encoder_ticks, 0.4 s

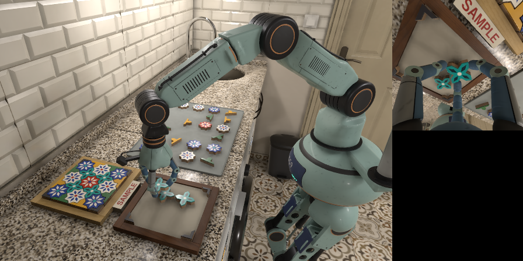R joints -20 49 69 -2 58 118, 584 215 63, -1 0 -100, -12 -99 0, 48, tips 0 -32 146, 27 16 146, -28 16 146. Torso joints 316. Base. Camera 485 795 596, -1 -86 -51, -100 0 3
1819,2604,2838,2027,2709,3388,48,0,-32,146,27,16,146,-28,16,146,316,0,0,2048

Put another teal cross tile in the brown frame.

1767,2658,2753,2026,2740,3556,33,0,-23,144,17,9,143,-19,10,143,316,0,0,2048
